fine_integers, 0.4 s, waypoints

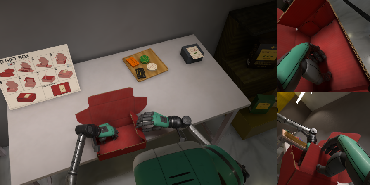R 450 -157 131, 46 72 -52, 28 43 86, 42, tips 15 18 124, 21 76 125, 4 75 125, -12 75 122, -27 77 109. L 542 -11 18, 6 -1 -100, 14 99 -1, 40, tips 15 -19 124, 21 -74 125, 4 -73 125, -12 -74 122, -27 -76 109. Base. Camera -18 216 1174, 50 -37 -78, -59 -81 1
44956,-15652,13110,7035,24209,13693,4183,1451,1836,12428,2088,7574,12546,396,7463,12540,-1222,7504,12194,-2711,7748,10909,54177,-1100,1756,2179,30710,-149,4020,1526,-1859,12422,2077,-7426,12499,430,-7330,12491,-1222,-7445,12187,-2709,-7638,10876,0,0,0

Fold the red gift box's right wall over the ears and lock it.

44589,-18220,11014,7128,25698,11893,5686,1486,1094,12440,2084,8191,12585,398,8225,12530,-1220,8198,12191,-2710,8444,10908,54109,-937,-86,2249,30835,-214,2517,1488,-2433,12413,2044,-7228,12519,432,-7338,12487,-1219,-7449,12184,-2715,-7651,10876,-20,2,-1
